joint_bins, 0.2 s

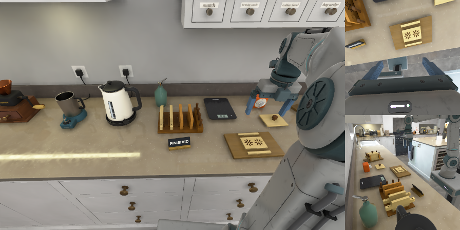R joints 21 5 0 96 0 78 -21, 455 -150 272, 0 0 -100, 1 -100 0, 110. Torso joints 523. Base. Camera 7 156 623, 75 6 -65, 7 -100 0

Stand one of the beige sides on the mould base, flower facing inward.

113 132 139 125 127 126 151 162 128 128 128 128
